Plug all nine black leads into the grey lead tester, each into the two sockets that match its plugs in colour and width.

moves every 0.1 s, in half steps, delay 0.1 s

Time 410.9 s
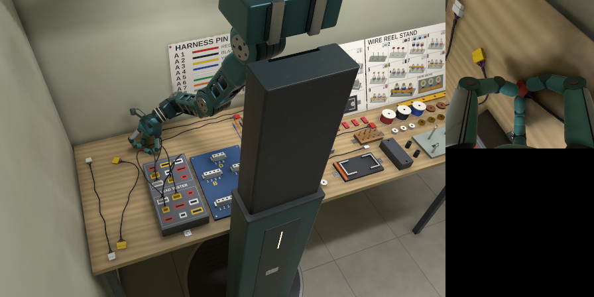C548 R420787503457587476575549543018t500490629i518510636m482510636e491706483

hold
hold
hold
Rt500500499
hold
hold
hold
Rt500500501
hold
hold
hold
Rt500500499
hold
hold
hold
Rt500500501
hold
hold
hold
Rt500500499
hold
hold
hold
Rt500500501
hold
hold
hold
Rt500500499
hold
hold
hold
Rt500500501
hold
hold
hold
Rt500500499
hold
hold
hold
Rt500500501
hold
hold
hold
Rt500500499
hold
hold
hold
Rt500500501
hold
hold
hold
Rt500500499
hold
hold
hold
Rt500500501
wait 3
Rt500500499
hold
hold
R502496500
R502488498t500500501
R500476500
R496464499
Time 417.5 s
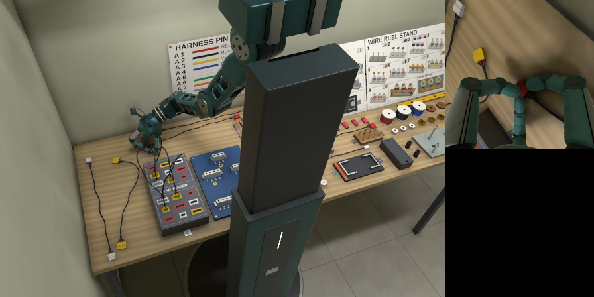C548 R420786502457587476575549543017t500491629i518510636m482510636e492707482

R487450494505496495500
R476434489508494487500t500500499
R466416486514494480500
R458402484517492475500
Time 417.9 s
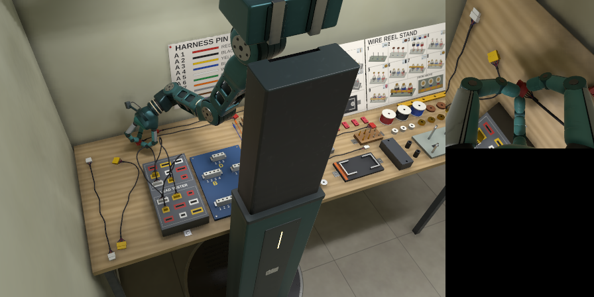C548 R418776501462590478576545547017t500491630i518510636m482510636e494710476

R456396484517492473500
R456394484515494472500t500500501
R456394484515494474500
R452394483514492478500
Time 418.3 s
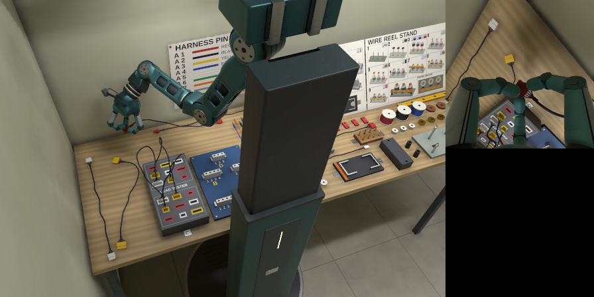C548 R409754498481597488580522555017t500491629i518510636m482510636e486708474

R451398479511486484500
R449400476508482487500t500500499
R447402476505480495500
R450404475502478502500
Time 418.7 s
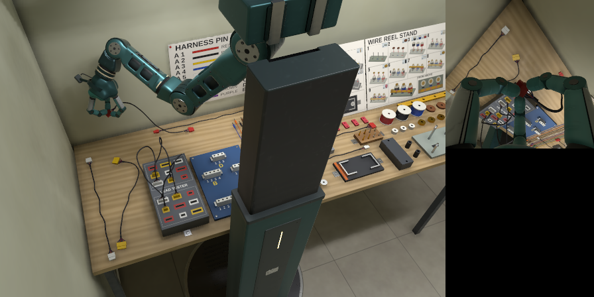C548 R399731494495600496576506564017t500491630i518510636m482510636e469697477

R459408466498472512500
R473422450493464517500t500500501
R503464429489460514500
R528508412488458508500
